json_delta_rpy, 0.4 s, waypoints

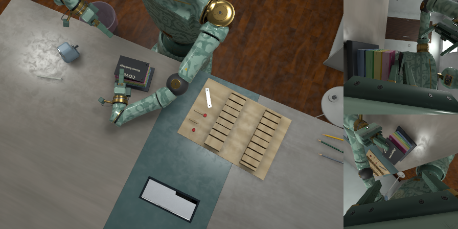R 402 -138 984, -13 63 -77, -29 -77 -58, 110. L 482 -20 854, -81 -58 -2, -9 10 99, 12. Base. Camera 749 483 1991, -20 -17 -96, -59 81 -2

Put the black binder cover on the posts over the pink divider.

{"right": {"position": {"x": -0.1, "y": 0.2, "z": 0.1}}, "left": {"position": {"x": 6.3, "y": 3.8, "z": -1.1}, "rotation": {"roll": 0.1, "pitch": 0.6, "yaw": 4.0}}}
